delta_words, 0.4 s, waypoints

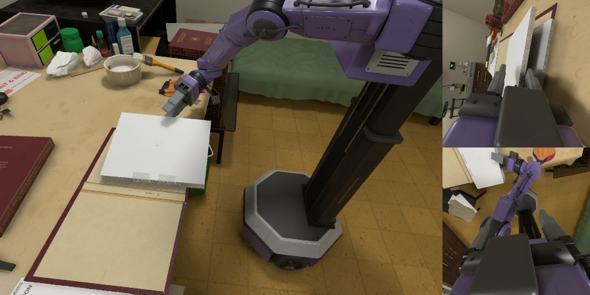R 51 101 688, 0 100 0, 8 0 100, 94. L -119 507 630, -55 37 -75, 2 90 43, 44. Camera 595, 6 72 69, 100 -9 0

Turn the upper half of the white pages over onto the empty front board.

R near 1 L up 24 near 7 tipaway 1 close 1
